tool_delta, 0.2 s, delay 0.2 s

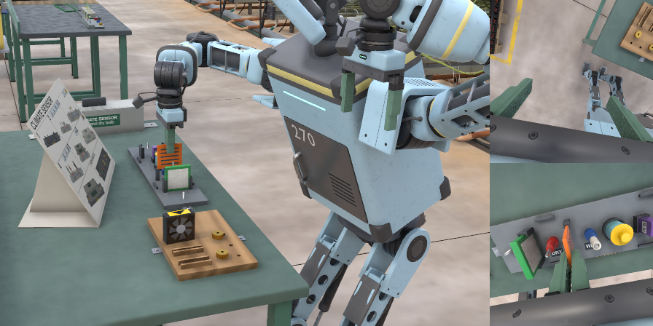R -185 647 1754, 0 100 0, -37 0 93, 4. L 234 352 1164, 0 100 0, -51 0 86, 110. Base. Camera 754, 1 36 93, 100 -4 0

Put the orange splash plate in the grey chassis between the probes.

R500500509500500500501 B500500500
